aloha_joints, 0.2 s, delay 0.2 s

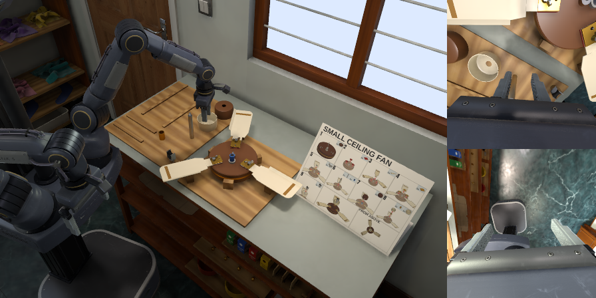R joints -4 7 15 91 -21 90 20, 395 -206 400, 0 0 -100, 0 -100 0, 110. L joints 11 26 -40 92 3 52 -39, 378 512 170, 0 0 -100, 13 -99 0, 36. Torso joints 579. Base. Camera 948 -627 1201, -29 66 -69, 92 39 -1
[0.184, 0.461, -0.696, 1.608, 0.055, 0.914, -0.685, 0.33, -0.067, 0.119, 0.258, 1.581, -0.361, 1.563, 0.351, 1.00, 0.579, 0.000, 0.000, 0.000]

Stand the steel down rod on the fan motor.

[0.135, 0.334, -0.862, 1.751, 0.055, 0.884, -0.503, 0.33, -0.067, 0.120, 0.259, 1.579, -0.361, 1.564, 0.351, 1.00, 0.578, 0.000, 0.000, 0.000]
